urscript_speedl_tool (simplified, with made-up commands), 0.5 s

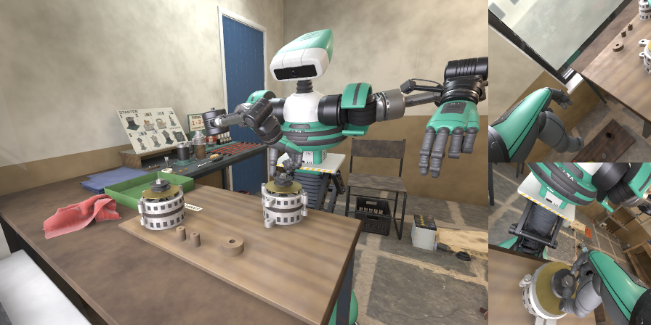R 111 226 672, 0 100 -1, 82 1 57, 17, tips 17 25 107, 17 69 108, 7 44 74, -10 41 66, -21 39 59. L 399 151 476, 0 100 -1, 73 1 68, 68, tips 15 -5 124, 24 -88 125, 6 -88 125, -10 -40 66, -21 -39 59. Base. Camera 371, -1 25 97, 100 5 0

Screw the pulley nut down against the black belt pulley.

right: speedl(in_tool([-0.001, 0.002, 0.002, -0.02, 0.00, 0.03]), a=5)
right: rq_move(231)
right: set_thumb([0.002, 0.010, 0.000])
right: set_index([0.002, -0.012, 0.000])
right: set_middle([0.000, 0.000, 0.000])
right: set_ring([0.000, 0.000, 0.000])
right: set_little([0.000, 0.000, 0.000])
left: speedl(in_tool([0.000, 0.000, 0.000, 0.00, 0.00, 0.00]), a=5)
left: rq_move(75)
left: set_thumb([0.000, 0.000, 0.000])
left: set_index([0.000, 0.000, 0.000])
left: set_middle([0.000, 0.000, 0.000])
left: set_ring([0.000, 0.000, 0.000])
left: set_little([0.000, 0.000, 0.000])
set_base([0.000, 0.000, 0.000])
